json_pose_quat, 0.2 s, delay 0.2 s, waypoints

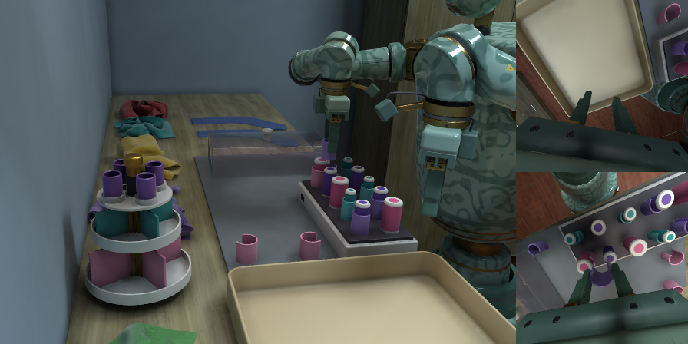R 427 -48 960, 0 0 -100, 19 98 -1, 35. L 464 413 1022, 1 1 -100, -63 -77 -1, 37. Base. Camera 908 1020 1331, -26 -90 -36, -96 26 4
{"right": {"position": [0.427, -0.048, 0.960], "rotation": [0.002, -0.098, -0.995, 0.002], "gripper": 0.035}, "left": {"position": [0.464, 0.413, 1.022], "rotation": [0.004, -0.942, 0.337, -0.002], "gripper": 0.037}, "base": [0.000, 0.000, 0.000]}

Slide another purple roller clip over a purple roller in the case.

{"right": {"position": [0.428, -0.032, 0.954], "rotation": [0.000, -0.024, -1.000, -0.001], "gripper": 0.024}, "left": {"rotation": [0.002, -0.942, 0.334, 0.001]}}
